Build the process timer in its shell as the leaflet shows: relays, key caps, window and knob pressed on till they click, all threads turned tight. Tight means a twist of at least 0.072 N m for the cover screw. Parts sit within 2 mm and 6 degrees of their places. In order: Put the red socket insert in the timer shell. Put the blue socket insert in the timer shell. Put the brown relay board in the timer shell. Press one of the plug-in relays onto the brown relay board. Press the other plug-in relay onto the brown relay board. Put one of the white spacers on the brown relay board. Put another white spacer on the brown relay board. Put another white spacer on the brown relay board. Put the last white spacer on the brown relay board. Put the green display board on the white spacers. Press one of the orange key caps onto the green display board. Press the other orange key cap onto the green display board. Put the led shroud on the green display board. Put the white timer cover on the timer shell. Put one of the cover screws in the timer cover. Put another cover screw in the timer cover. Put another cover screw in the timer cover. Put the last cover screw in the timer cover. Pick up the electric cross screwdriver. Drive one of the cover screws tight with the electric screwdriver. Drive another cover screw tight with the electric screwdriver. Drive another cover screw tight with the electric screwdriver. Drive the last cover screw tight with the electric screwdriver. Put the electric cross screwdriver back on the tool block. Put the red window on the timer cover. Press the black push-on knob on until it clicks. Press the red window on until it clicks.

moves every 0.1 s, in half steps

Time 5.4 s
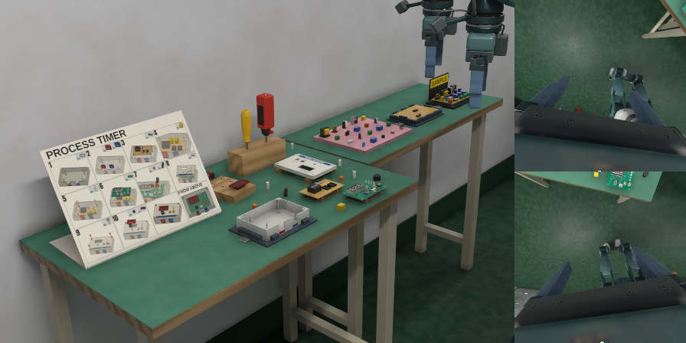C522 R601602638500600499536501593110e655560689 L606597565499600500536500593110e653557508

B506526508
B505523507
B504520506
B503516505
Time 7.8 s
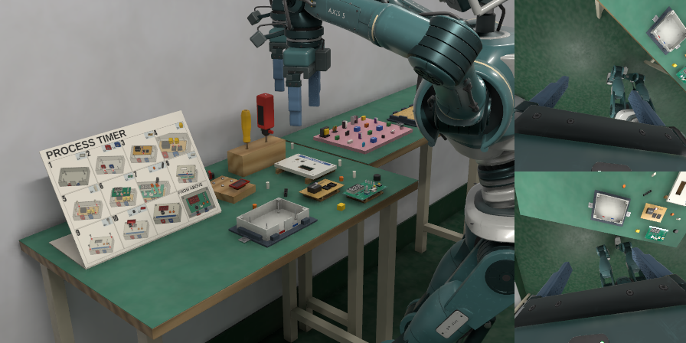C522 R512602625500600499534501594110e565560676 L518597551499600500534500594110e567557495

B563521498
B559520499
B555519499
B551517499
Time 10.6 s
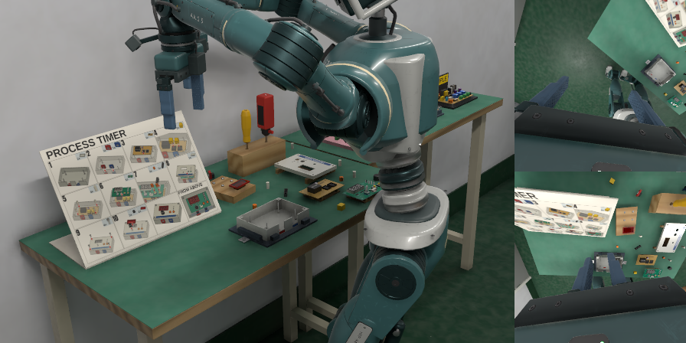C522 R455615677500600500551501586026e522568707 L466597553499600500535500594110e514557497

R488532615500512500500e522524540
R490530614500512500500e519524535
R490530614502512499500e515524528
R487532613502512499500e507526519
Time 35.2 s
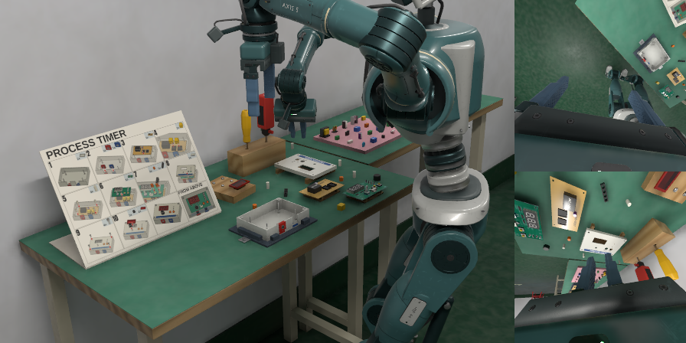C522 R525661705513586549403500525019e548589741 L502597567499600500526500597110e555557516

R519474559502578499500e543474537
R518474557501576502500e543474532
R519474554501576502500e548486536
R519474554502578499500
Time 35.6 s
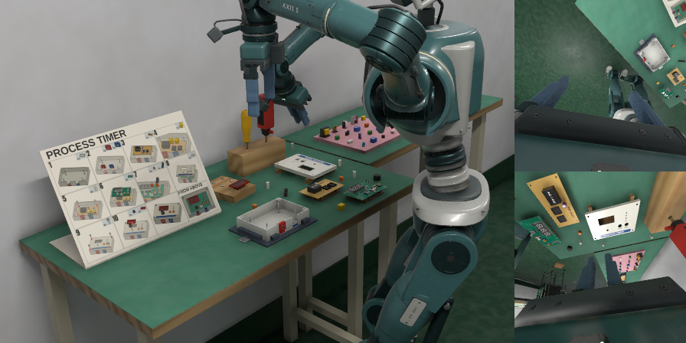C522 R529655717538586534434500575019e558585749 L502597567499600500526500597110e555557516

R516474553502578499500
R513474553500576500500
R512476554503576501500
R509478553503576501500e553500526
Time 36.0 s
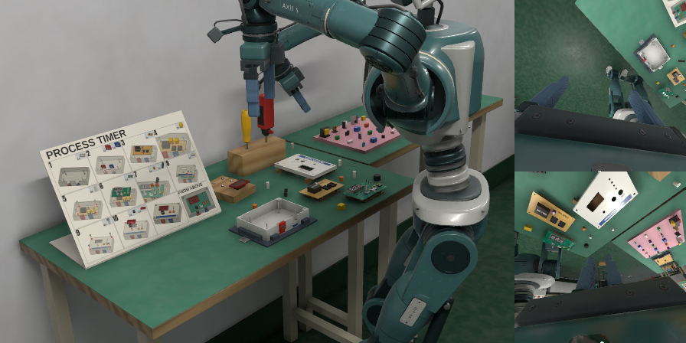C522 R533650729551586507487499599019e570586757 L502597567499600500526500597110e555557516

R504482553502576499500e551502523
R499490557500576500500e547508520
R492500561500578500500e544514518
R486508565503578501500e532516514
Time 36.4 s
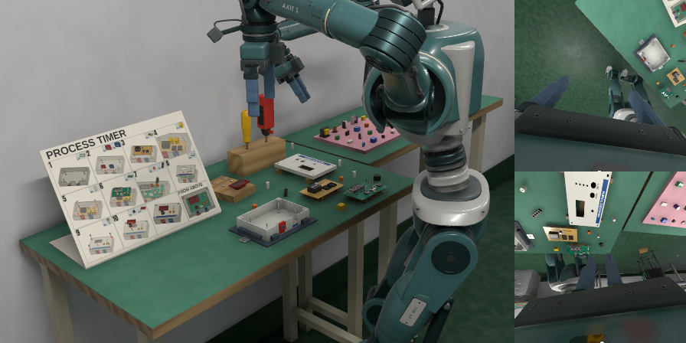C522 R533647741547586478544499590019e580587762 L502597567499600500526500597110e555557516

R479518566503576501500e522516510
R472528566500576500500e516520507
R468532564500576500500
R466534563503576501500
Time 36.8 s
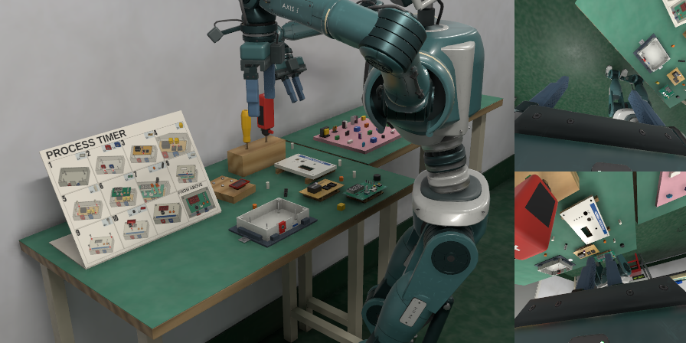C522 R527652756527586456587498550019e584592763 L502597567499600500526500597110e555557516

R463538562503576501500
R458542563501578502500
R454546563501578502500
R448550562503576501500
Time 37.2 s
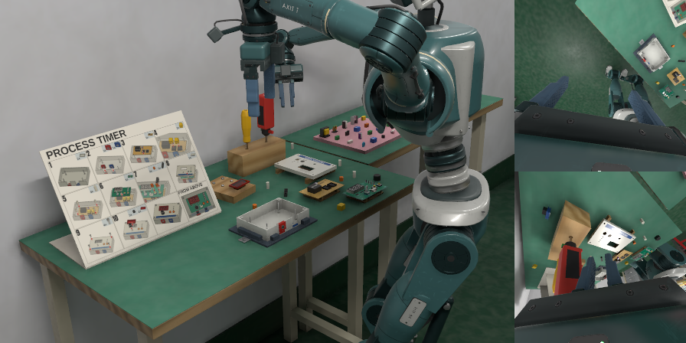C522 R519661770498586449600498493019e584597764 L502597567499600500526500597110e555557516

R443556556503576501500e484522496
R436562546503576501500e480522494
R434564533503570501500e477532493
R434564514501552502500e471538487
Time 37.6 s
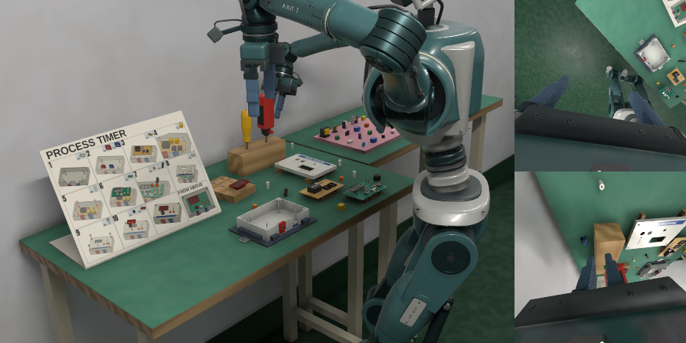C522 R506674780472587458581498441019e579603762 L502597567499600500526500597110e555557516

R442558498501536502500
R456540489501522502500
R473522491501512502500
R489510493
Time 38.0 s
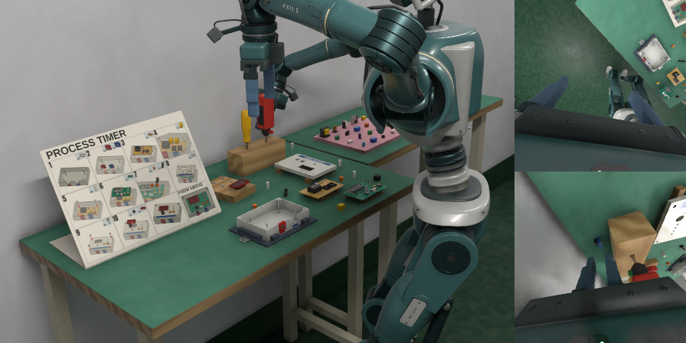C522 R497683780464586465568498427019e574608760 L502597567499600500526500597110e555557516

hold
hold
hold
R500506500
R497516499503498501500
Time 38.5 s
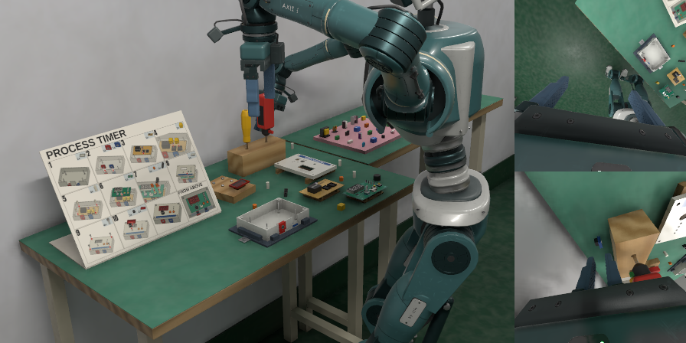C522 R496684780464586465568499426019e574608760 L502597567499600500526500597110e555557516

R493528497
R490536495
R488538491501500502500
R488538488
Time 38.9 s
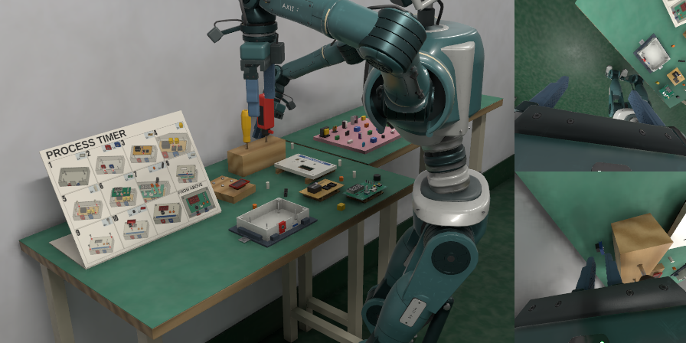C522 R494691778464587466568500427019e570613757 L502597567499600500526500597110e555557516

R489538486e486532485
R489536486e488536484
R492530491
R494520494
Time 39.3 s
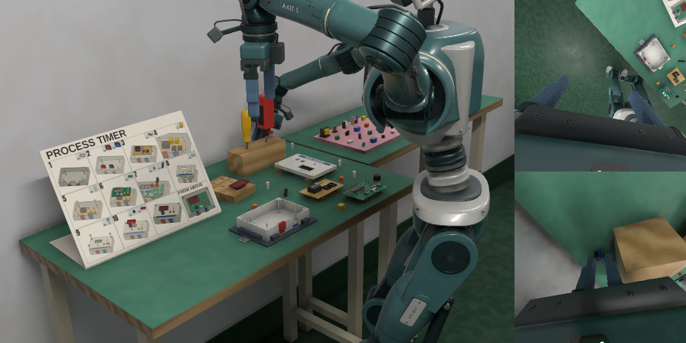C522 R492699776464587466568500427019e567620754 L502597567499600500526500597110e555557516

R498508497
hold
hold
hold
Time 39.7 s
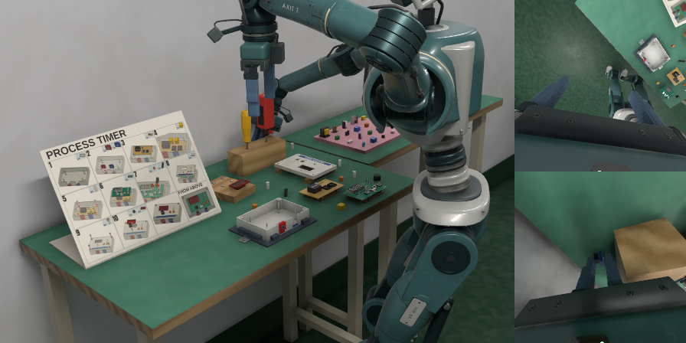C522 R492700775463587466568500427019e567620753 L502597567499600500526500597110e555557516

R500500500500500500481
hold
hold
hold
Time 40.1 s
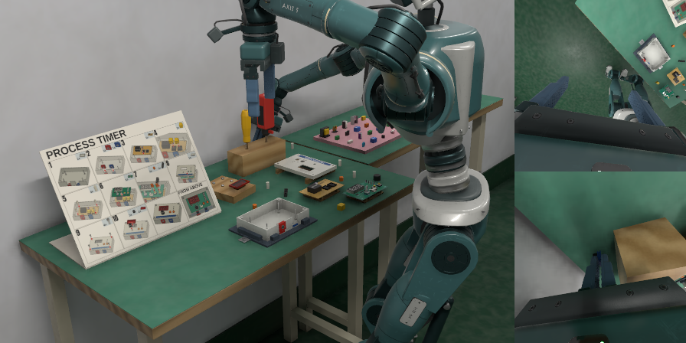C522 R492700775463587466568500427006e567620753 L502597567499600500526500597110e555557516

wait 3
R500496500
R501490502
R503482505
R505472509
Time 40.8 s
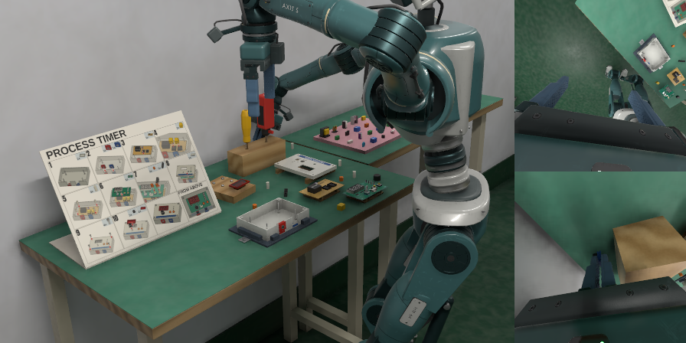C522 R492698776463587466568500427006e568619754 L502597567499600500526500597110e555557516

R510460513
R515452517
R522434522
R532418522500496500500
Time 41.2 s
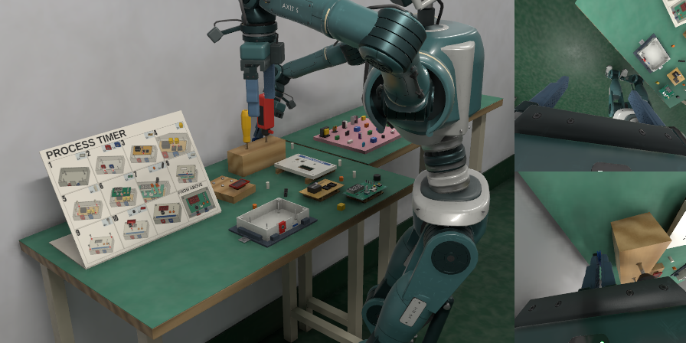C522 R495687779463587466568500427006e574612759 L502597567499600500526500597110e555557516

R554410516500478500500
R572410503500460500500e556452522
R576422482499442498500e537460515
R572436464499428498500
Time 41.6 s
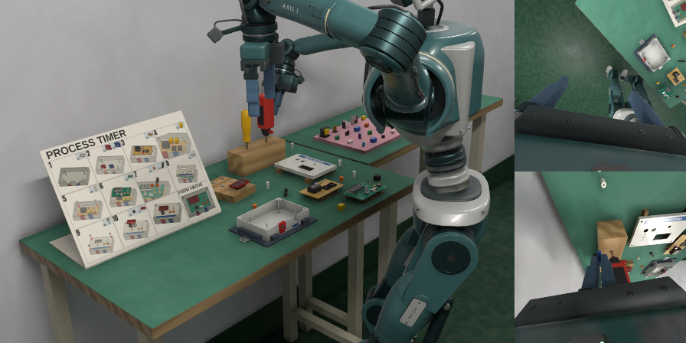C522 R509668780474587458585501448006e585603764 L502597567499600500526500597110e555557516

R564446447499420498500
R560452440499420498500
R552458438499420498500
R544464438499420498500
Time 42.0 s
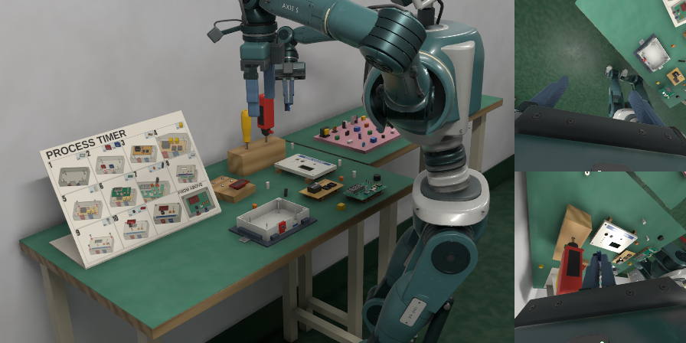C522 R522657768501587451600500503006e589599765 L502597567499600500526500597110e555557516

R536470436499420498500e488482496
R532474436497420499500
R528476438499420498500
R525480438499420498500
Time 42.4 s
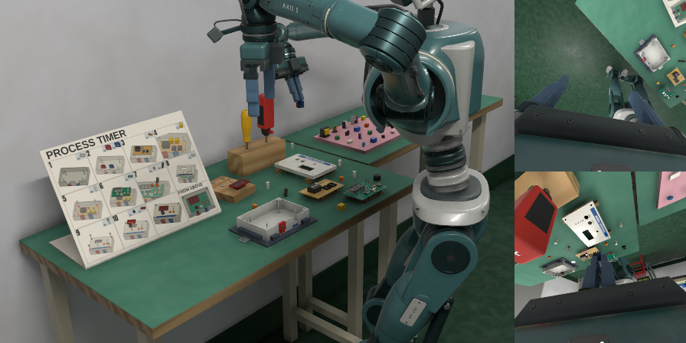C522 R529651754529587460581500559006e587596764 L502597567499600500526500597110e555557516

R521484438499420498500
R518490437499422498500
R513496441499422498500e468486489
R510502443499422498500
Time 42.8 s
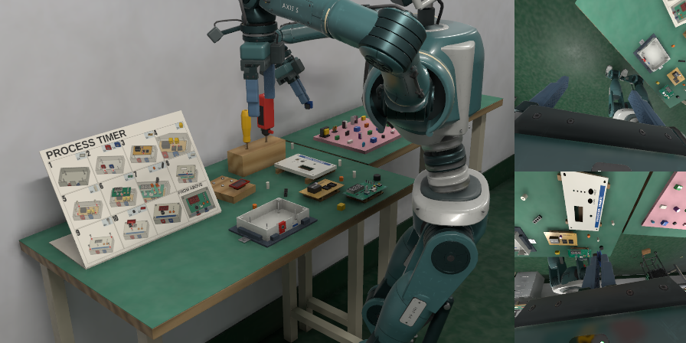C522 R533649741547587484533500594006e580594763 L502597567499600500526500597110e555557516

R505508446500422500500e460482484
R499514449498422501500e454470479
R496518451499424498500e449472474
R493520450499424498500e448486473
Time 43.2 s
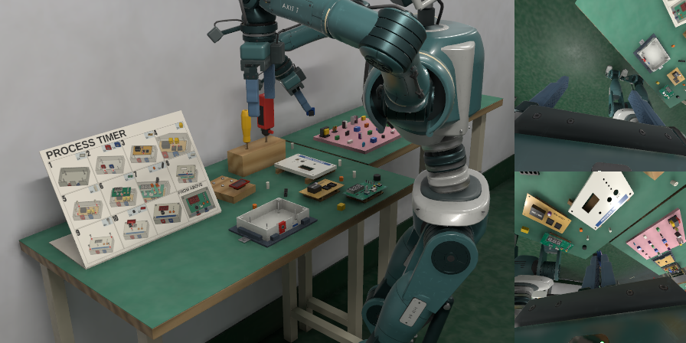C522 R533652729548586513475500597006e570589758 L502597567499600500526500597110e555557516

R491522450500422500500e450492472
R489522451498422501500
R488522449498424501500
R487522447500424500500
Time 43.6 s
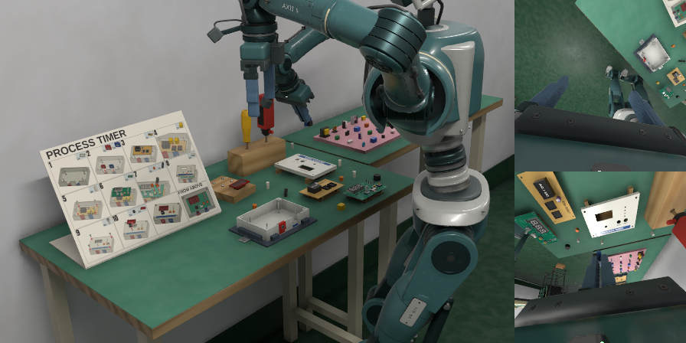C522 R531657718533587538425500566006e560589752 L502597567499600500526500597110e555557516

R487522447500422500500
R486522446499422498500e458498465
R485522444499424498500e460496466
R484522442498424501500e465498465
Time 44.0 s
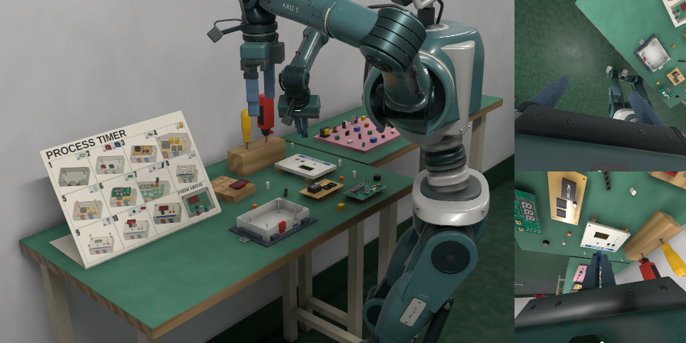C522 R528661706507586550401501513006e550589744 L502597567499600500526500597110e555557516

R485524441498422501500
R484520439500422500500
R486520438499422498500
R488522437497422499500
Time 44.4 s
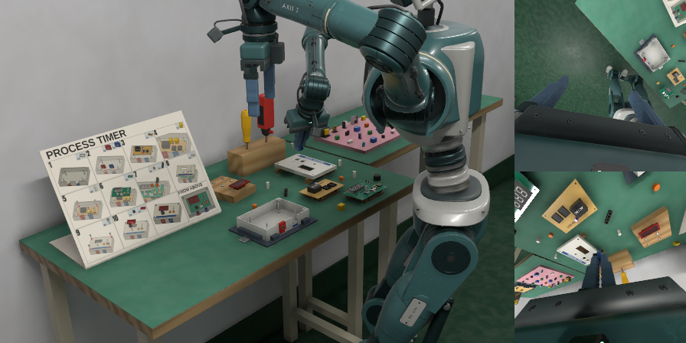C522 R524666693478586545411501455006e544590737 L502597567499600500526500597110e555557516

R487522436498422501500e483512480
R488522435500422500500
R489522432500422500500
R490522434497424499500
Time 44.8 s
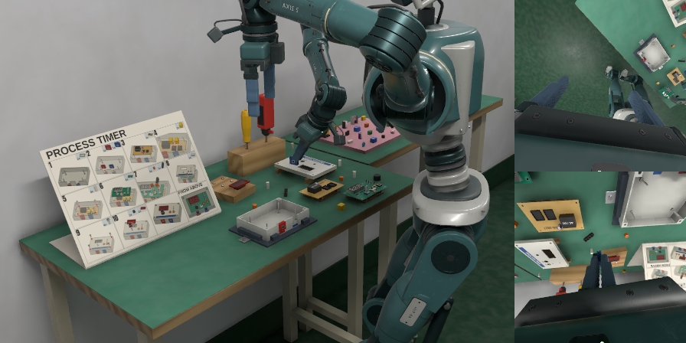C522 R521671679457586525451501413006e540591732 L502597567499600500526500597110e555557516

R492522432497422499500
R494522431498422501500
R495522430500422500500
R496522432499422498500
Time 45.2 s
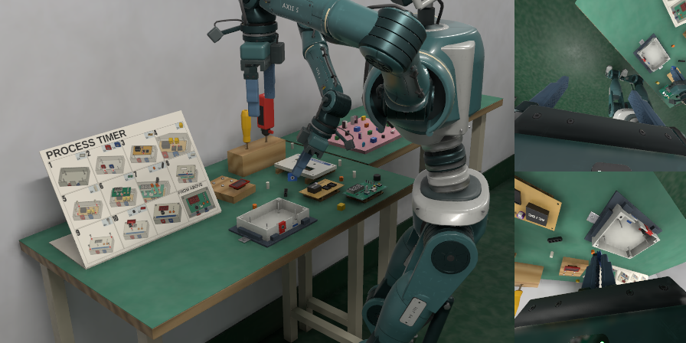C522 R520676664450587497508501400006e538591729 L502597567499600500526500597110e555557516

R497524434499422498500
R498526436497426499500
R500534439498436501500
R502540445500452500500
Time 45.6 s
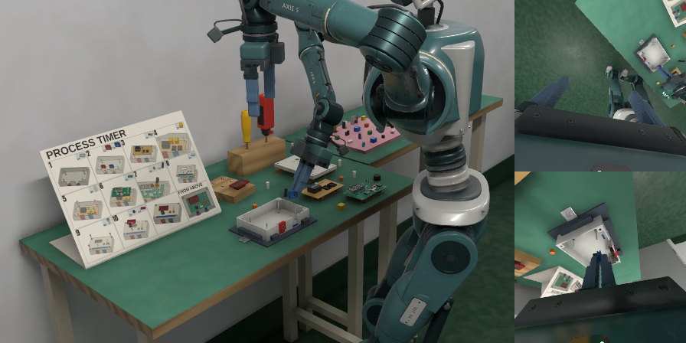C522 R519682649459587471559500419006e536590725 L502597567499600500526500597110e555557516

R502538461500470500500
R502530480499484498500
R501516495499494498500
R500504500500498500500
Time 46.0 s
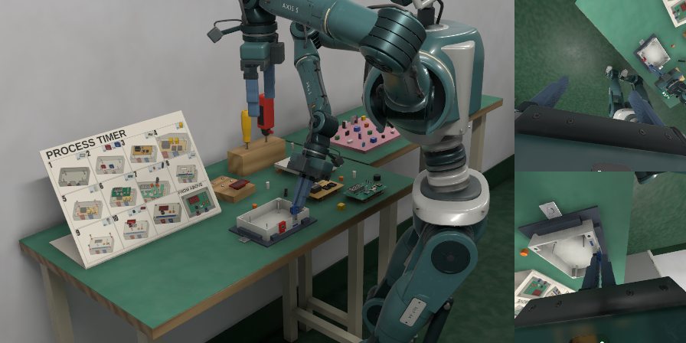C522 R520689644465587465571500429006e533593720 L502597567499600500526500597110e555557516

hold
hold
hold
R499504498
R497506499499498498500
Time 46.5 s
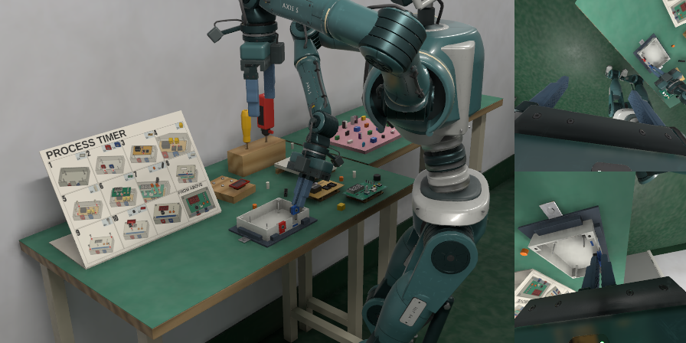C522 R520689644465587465571500430006e533593720 L502597567499600500526500597110e555557516

R497506499
R500506500
R502506499
R499506498
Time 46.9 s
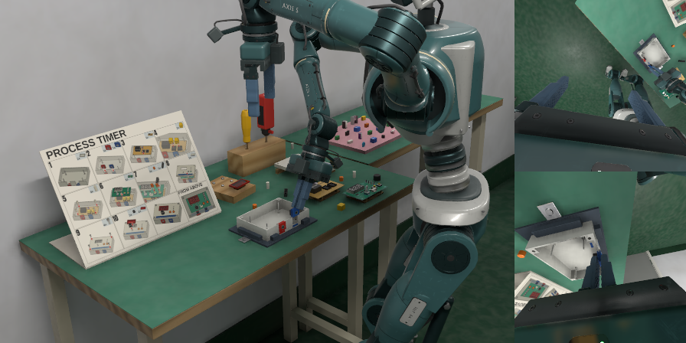C522 R520690644466587464572499430006e533594720 L502597567499600500526500597110e555557516

R497506499
hold
R500504500
R503504501
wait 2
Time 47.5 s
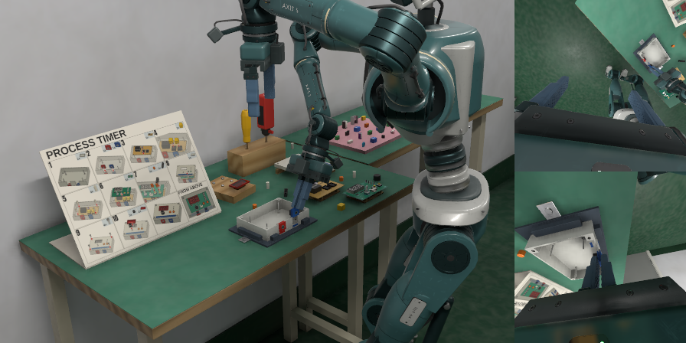C522 R519690643465587464572500430006e533594720 L502597567499600500526500597110e555557516

R501504502
R499504503
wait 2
R500504500
hold
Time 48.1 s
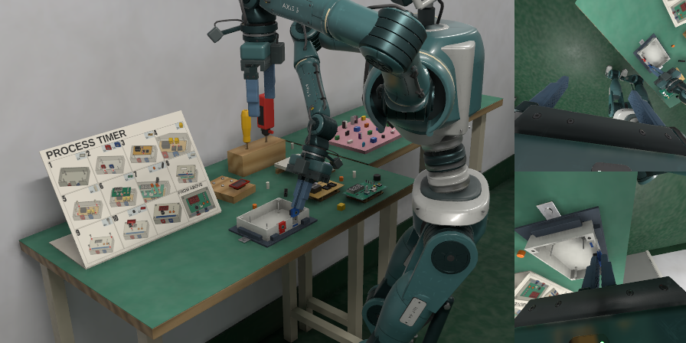C522 R519690644466587464572499430006e533594720 L502597567499600500526500597110e555557516

R502504499
hold
R500504500
R499504503
hold
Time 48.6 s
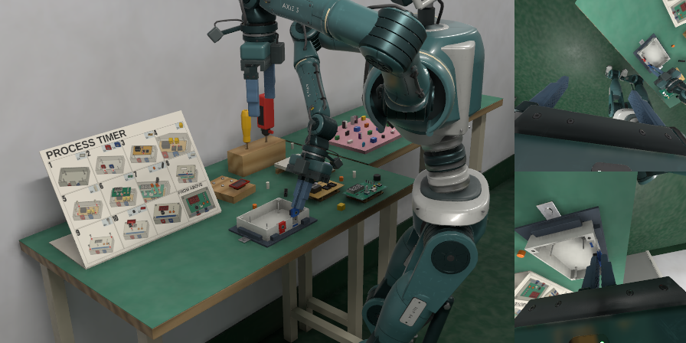C522 R519690644466587464572499430006e533594720 L502597567499600500526500597110e555557516

hold
R499506503
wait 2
R499508503
R501508502
R501506502
R500506500
R497506499
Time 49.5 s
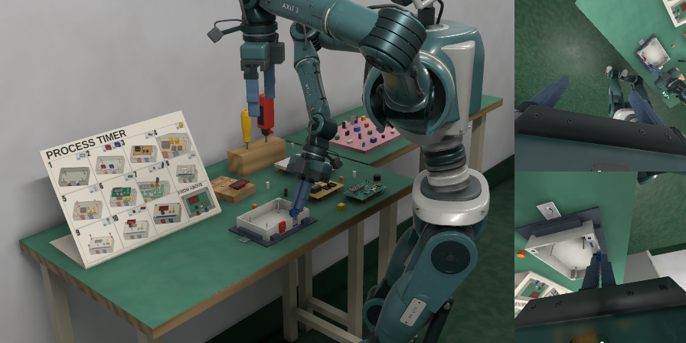C522 R519690644466587464572499430006e533594720 L502597567499600500526500597110e555557516

R498508501
R497506502
R498506504
hold
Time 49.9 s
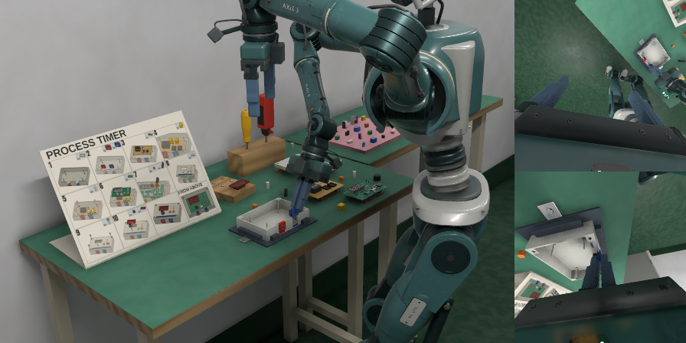C522 R519691644466587464572499430006e533594720 L502597567499600500526500597110e555557516

R499504503
R500502500
R500504500
R500506500
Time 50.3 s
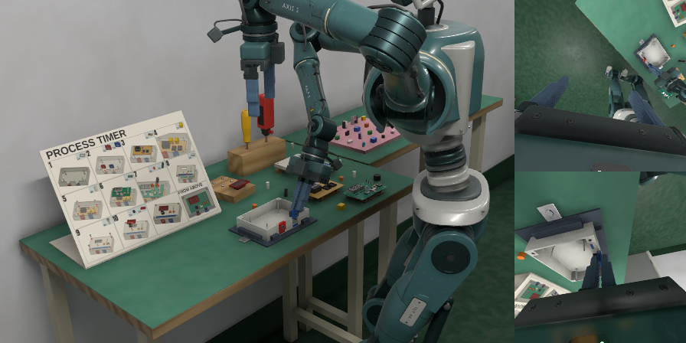C522 R519692644466587464572499430006e533595720 L502597567499600500526500597110e555557516

R500508500
R500508500
R500508500
R500508500
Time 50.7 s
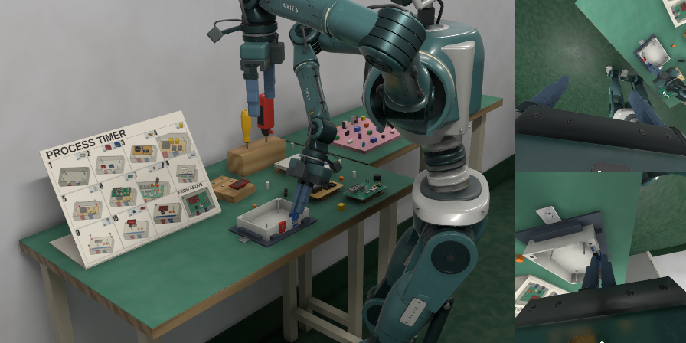C522 R519693644466587464572499430006e533596720 L502597567499600500526500597110e555557516

R501508502
R501508502502500499500
R498508501
R498508501
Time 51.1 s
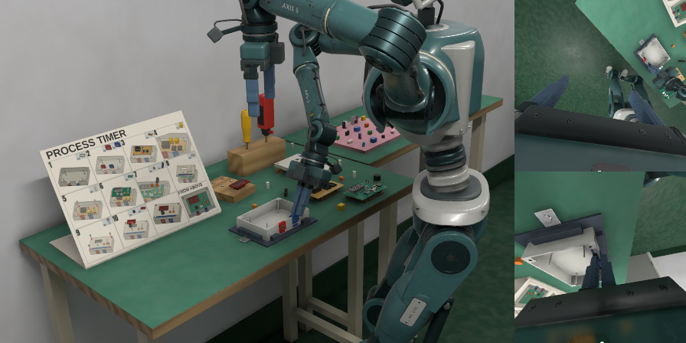C522 R519695644466587465572499430006e533598719 L502597567499600500526500597110e555557516

R499508503
R501508502
R501508502
R501510502
